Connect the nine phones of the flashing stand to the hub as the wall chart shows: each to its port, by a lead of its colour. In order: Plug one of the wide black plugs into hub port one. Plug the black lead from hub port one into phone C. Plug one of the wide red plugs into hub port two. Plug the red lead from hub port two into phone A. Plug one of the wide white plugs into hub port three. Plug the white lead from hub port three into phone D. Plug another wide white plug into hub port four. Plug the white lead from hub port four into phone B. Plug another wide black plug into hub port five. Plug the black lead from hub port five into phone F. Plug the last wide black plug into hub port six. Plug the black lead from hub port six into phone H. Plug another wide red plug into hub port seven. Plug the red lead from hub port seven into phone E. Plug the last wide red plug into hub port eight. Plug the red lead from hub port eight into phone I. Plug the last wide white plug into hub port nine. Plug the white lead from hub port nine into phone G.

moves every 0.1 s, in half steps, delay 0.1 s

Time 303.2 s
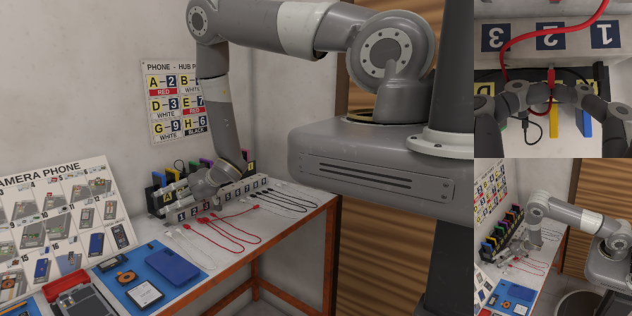C515 R450599495441556558427493432001t500485658i530626655m500509660r470626656e486465431

R496508502
hold
hold
hold
R498504499
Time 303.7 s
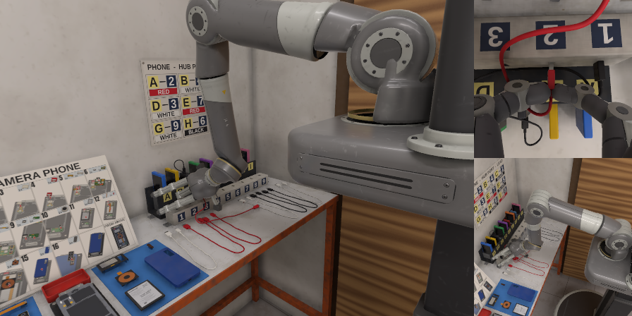C515 R450599496441556558427493432001t500485658i530626655m500509660r470626656e486465431

R498498499
R497494501
R497492501
R500496500
hold
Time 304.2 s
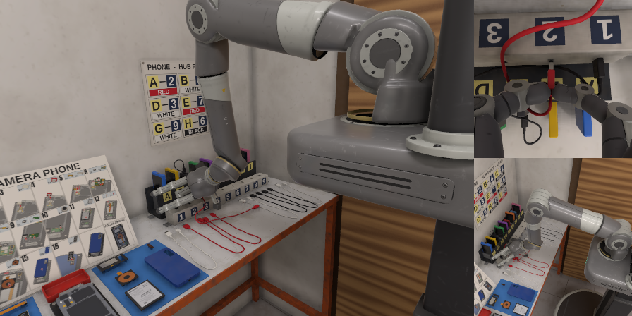C515 R449598496441556558427493432001t500485658i530626655m500509660r470626656e486464430

hold
R500502500
R500504500
R500504500
R501506498
R499506497
